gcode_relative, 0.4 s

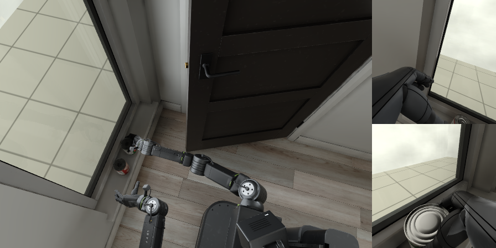R 766 -356 380, 59 31 -74, 47 -88 0, 72, tips 12 -5 104, 17 82 106, 3 76 106, -10 77 102, -24 89 85. L 601 -87 651, 49 -61 -62, -77 -64 2, 81, tips 13 10 103, 18 -89 104, 3 -90 105, -11 -90 102, -24 -88 86. Camera 310 29 1741, 11 -40 -91, -96 -28 1

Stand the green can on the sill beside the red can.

T1 G91 G1 X-2.2 Y-0.3 Z-9.3 A0.0 B0.0 C0.0 S56.7
